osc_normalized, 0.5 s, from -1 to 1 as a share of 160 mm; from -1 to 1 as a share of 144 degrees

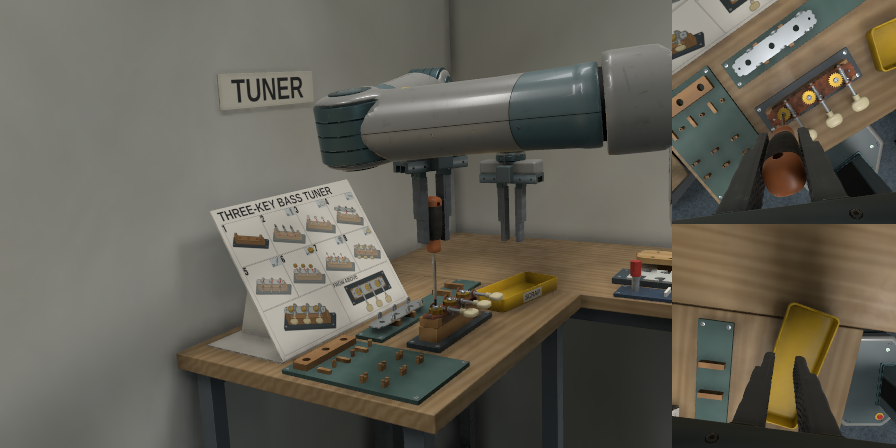R 472 -411 127, -1 0 -100, -99 15 1, 22. L 524 -60 201, 0 0 -100, -55 -83 0, 33. Base. Camera 66 1153 475, 47 -86 -19, -88 -46 -6

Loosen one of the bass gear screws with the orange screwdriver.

[0.000, 0.000, 0.000, 0.000, 0.000, 0.000, 0.66, 0.003, 0.007, 0.001, 0.001, -0.001, 0.422, 0.64, 0.000, 0.000, 0.000]
